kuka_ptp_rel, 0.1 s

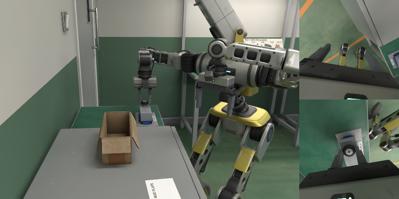R joints 84 91 -77 138 -85 95 -2, 276 -323 85, 0 0 -100, -75 66 0, 36. L joints 112 37 -91 109 -69 96 -108, 385 121 189, 0 0 -100, 0 -100 0, 110. Torso joints 242. Base. Camera 1168 551 503, -69 -65 -31, -69 73 1

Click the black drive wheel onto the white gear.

R: PTP_REL {A1 -0.19, A2 0.02, A3 -0.15, A4 -0.02, A5 -0.23, A6 -0.23, A7 -0.05}
R: GRIP(1.4)
